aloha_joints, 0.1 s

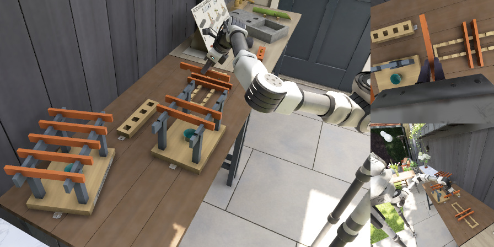R joints -50 105 83 102 97 82 -63, 828 -13 201, 43 6 -90, 14 -99 0, 11. Torso joints 645. Camera 304 932 828, 41 -64 -65, -82 -57 4
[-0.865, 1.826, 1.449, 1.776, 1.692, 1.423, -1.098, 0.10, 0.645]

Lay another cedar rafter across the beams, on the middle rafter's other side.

[-1.009, 1.833, 1.395, 1.846, 1.650, 1.430, -1.030, 0.05, 0.645]
